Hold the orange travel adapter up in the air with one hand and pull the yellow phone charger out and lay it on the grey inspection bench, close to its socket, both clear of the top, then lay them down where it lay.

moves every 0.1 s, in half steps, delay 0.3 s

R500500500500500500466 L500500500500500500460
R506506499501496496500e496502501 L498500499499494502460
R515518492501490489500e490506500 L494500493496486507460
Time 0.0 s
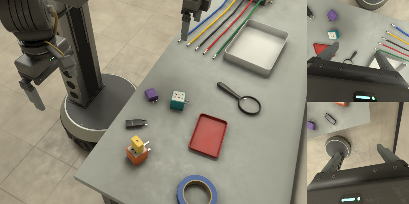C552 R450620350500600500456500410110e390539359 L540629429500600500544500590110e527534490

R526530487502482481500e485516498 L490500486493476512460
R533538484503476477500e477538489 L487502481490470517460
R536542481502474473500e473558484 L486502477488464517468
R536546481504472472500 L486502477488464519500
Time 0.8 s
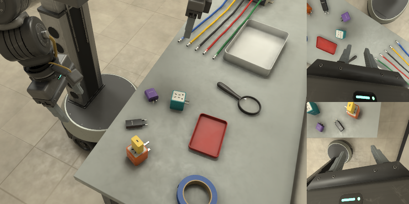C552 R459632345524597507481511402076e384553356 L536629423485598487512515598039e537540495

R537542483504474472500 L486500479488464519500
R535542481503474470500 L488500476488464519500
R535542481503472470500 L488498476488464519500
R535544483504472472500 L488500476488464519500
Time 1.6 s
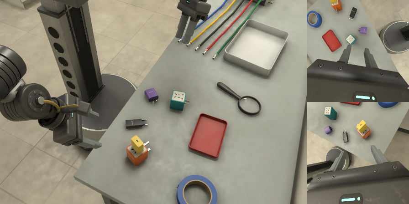C552 R474649338553581526524515404076e384579351 L531629414474588460458527587039e550552503

R534542486504472472500 L490498478488464519500
R535542483504472472500 L492500477488464519500
R534540486502472475500 L492498477488464517500
R530540488502474475500e596524487 L493500479488466517500
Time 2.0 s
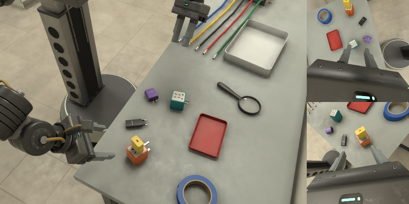C552 R480657334562569538544510411076e392598350 L529629409475581447435526571039e555559507

R526532489503478479500e596502489 L492498483489470515500
R520526489502482481500e596490489 L492498485491476513500
R514516490499488488500 L495498489494484508500
hold
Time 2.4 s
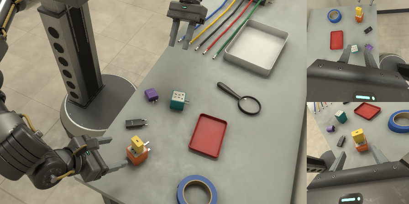C552 R486665332565557551560504420076e410605348 L528629404480574436418522552039e557566508

R500504498
L499498502500500500500
hold
R503502503
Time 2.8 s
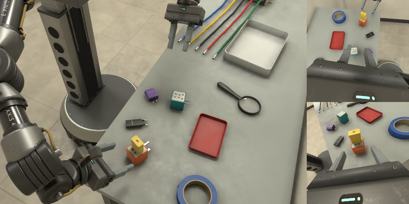C552 R488667331565553555564500424076e420603347 L527628403482572433413521545039e558568508

R518516516 L500500500
R536528530e487528507
R544536538
R544534537
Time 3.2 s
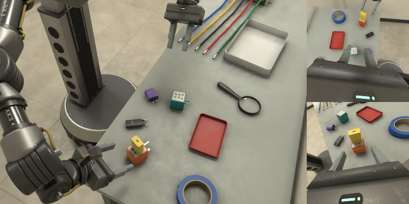C552 R489668332565553554564500423076e419604347 L527628403482572433413521545039e558568508

R536528528
R528520522
R514512513
R505504505
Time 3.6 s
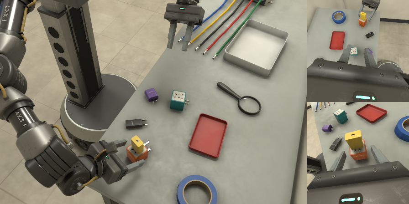C552 R497675338565553555565500424076e419611349 L527628403482572433413521545039e558568508

hold
R500498500500500500460
R500498500500500500460
R500500500500500500460
R500500500500500500460
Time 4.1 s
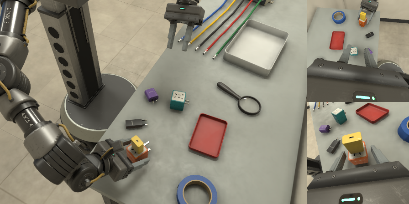C552 R499676340565553554564500423076e419612350 L527628403482572433413521545039e558568508

R500500500500500500460
R500500500500500500490
R500500502500500500490
R499500502500500500490
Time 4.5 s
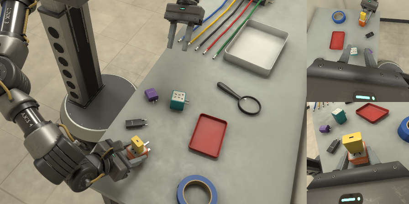C552 R499676340565553555564500423050e419612350 L527628403482572433413521545039e558568508

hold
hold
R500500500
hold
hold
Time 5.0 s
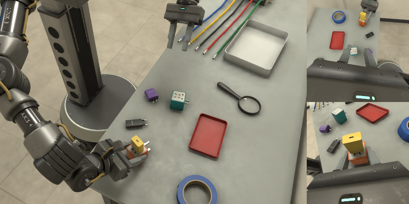C552 R499676340565553555564500423050e419612350 L527628403482572433413521545039e558568508

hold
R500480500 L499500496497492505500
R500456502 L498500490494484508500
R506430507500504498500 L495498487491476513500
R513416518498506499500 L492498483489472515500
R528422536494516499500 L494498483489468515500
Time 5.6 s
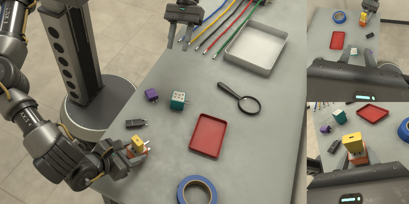C552 R499673340565554554564500423050e417611349 L527628402483570431411519541039e558569508

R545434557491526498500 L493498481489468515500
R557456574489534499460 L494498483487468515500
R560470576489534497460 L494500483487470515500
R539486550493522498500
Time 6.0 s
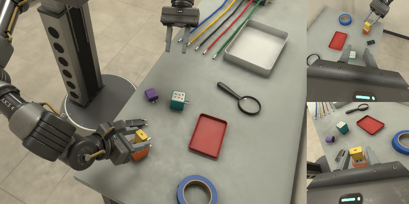C552 R504659346570556546556497418040e404609350 L526628399492564423403512520039e558574507

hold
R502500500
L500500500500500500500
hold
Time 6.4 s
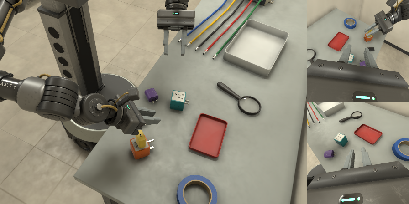C552 R512654357576557531543492410007e399612352 L525628397498559419400506507039e558578506

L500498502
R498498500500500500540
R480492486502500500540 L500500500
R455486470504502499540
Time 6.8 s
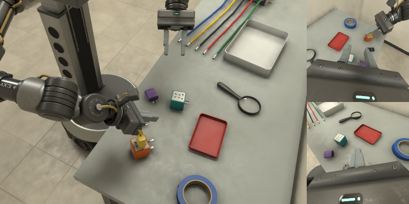C552 R512655356576557531543492410000e399612352 L525628396498559419400506507039e558578506

R431480453506502501540
R416476444508504500540
R410488438508504500534
R413508441508504498500
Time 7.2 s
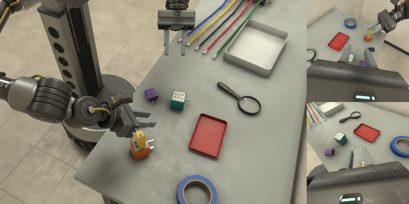C552 R505653351577556532542494409042e392606352 L525628396498559419400506507039e558578506

R440542455506502499500
R469570475506500499500
R496582493
R506574501
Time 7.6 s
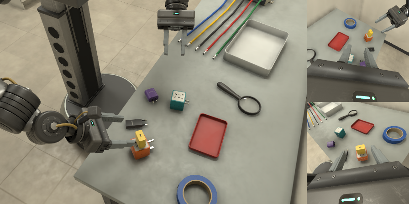C552 R489653340578554533540498408076e384592352 L525628397498559419400506507039e558578506

R507546504
hold
R500502502
hold
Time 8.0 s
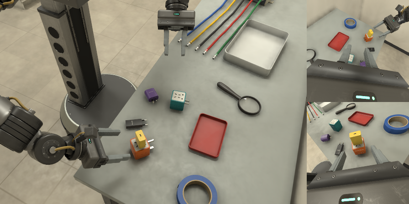C552 R489667339578553534540500408076e387605353 L525628396498559419400506507039e558578506

hold
R523514509
R544528518
R558536525500502500500
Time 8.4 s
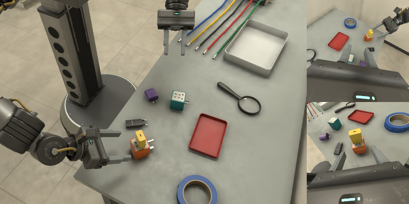C552 R489668339578553534540500408076e387605353 L525628396498559419400506507039e558578506

R553534522
R544528518
R532520513
R516510506
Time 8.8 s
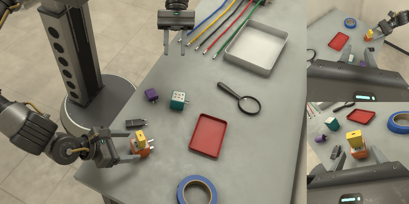C552 R498674343578553533539500408076e393614354 L525628396498559419400506507039e558578506

hold
hold
R500498500498500500460
R500498500500500500460
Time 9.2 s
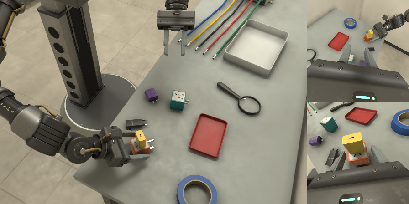C552 R502677345578553533539500408076e397618355 L525628396498559419400506507039e558578506

R500500500500500500460
R500500500500500500460
R500500502500500500490
R500500500500500500490
R500500500500500500490
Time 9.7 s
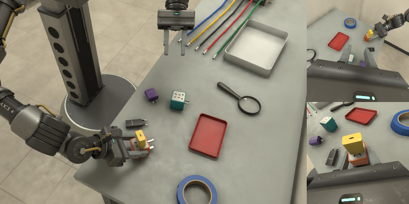C552 R502676345578553533539500408050e397618355 L525628396498559419400506507039e558578506

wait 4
R500482500 L497500497497496503500
R500460502 L492502492491494506500
R505432505498502500500 L487504489488492511500
R510418516494504501500 L486504487484490512500
R525416533488510503500 L486504485482488513500
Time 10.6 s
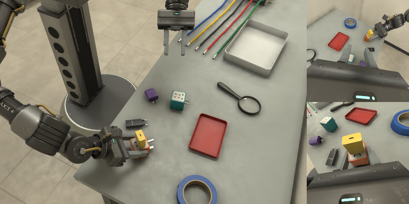C552 R502675345578553533539500408050e396616354 L525628396498558418400505505039e558580506

R540426552482516502500 L486506483482488513500
R552446568478522503500 L486506479484488512500
R553464572476524504500 L488508476486490512500
R550476568478524503500 L488512470488492511500
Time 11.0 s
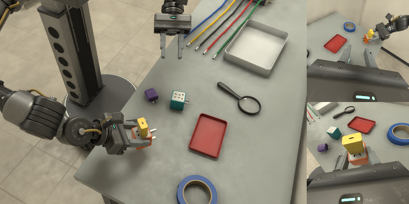C552 R505660349578556526534495406050e392609353 L522629393500549413400497498039e557589506

R543480559480520503500 L492514467490494509500
R537484549484516504500 L496514466493496504500
R528486536486514503500 L499512471496498501500
R516492523 L498506482
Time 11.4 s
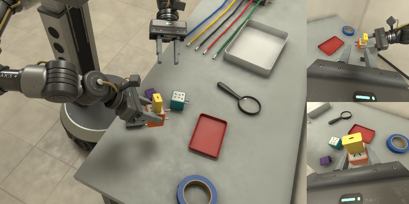C552 R515653362579561504519481404050e399615353 L520631388502542409401488492039e554596503

hold
hold
hold
hold
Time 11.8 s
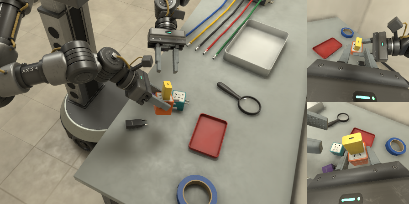C552 R520651369578562493512474404050e407619353 L519633383503539408401487491039e552598501

L501510479500498500500
L500522457
L497526445502498500500
L499522447
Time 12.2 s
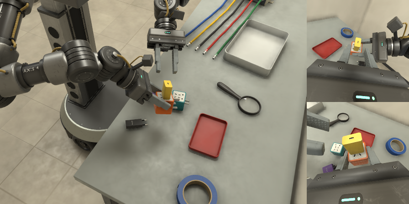C552 R520651369578562494513474404050e407619353 L519633382503539408401487491039e551599500

L500516457500498500500
R500498502 L501514471
L501508485
L501502496
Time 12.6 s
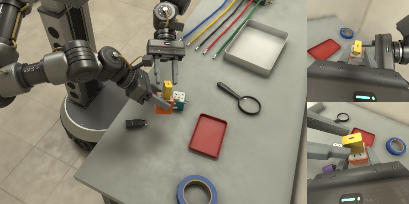C552 R520651369578562494513474404050e407619353 L519638372504540409401487490039e544601492

hold
L500498502500500500461
hold
hold
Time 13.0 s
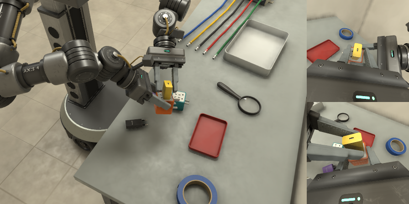C552 R520651369578562494513474404050e407619353 L519640369505540408401487489039e542602491

L500500500
hold
hold
R502498501
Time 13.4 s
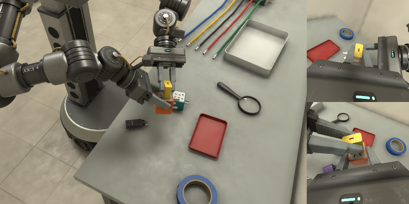C552 R520651369578562494513474404050e407619353 L520639369505540408401487489020e542602491

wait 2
L498496500
L499490502
L499482504
L499476506
L500468508
R500508498499502502500 L500460510
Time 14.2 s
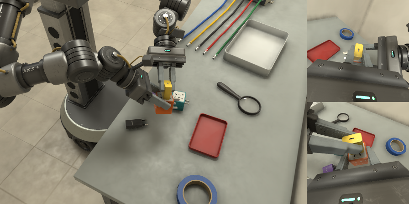C552 R520650369579562494513475404050e407619353 L520639369505540409401488489020e543601491

L501454512
R500506500 L503460512
L504476507
hold
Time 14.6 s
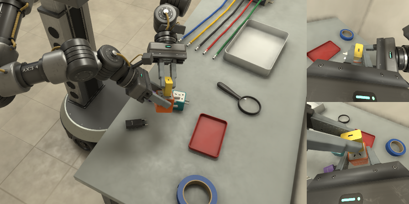C552 R520651369578562493512474404050e407619353 L520633371505540408401487490020e545597492

hold
hold
R491504488504492501500 L496506501498498509500
R481508472508482500500 L492514500497496519500
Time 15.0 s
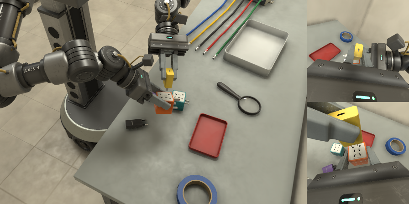C552 R520651369578562493512474404050e407619353 L520629372504540408401487490020e546596493

R468512454514472499500 L487522499495494528500
R462514447516468498500 L483524498493492531500
R459514442518466498500 L481526498492492535500
R459516442518466500500 L481526498492492535500
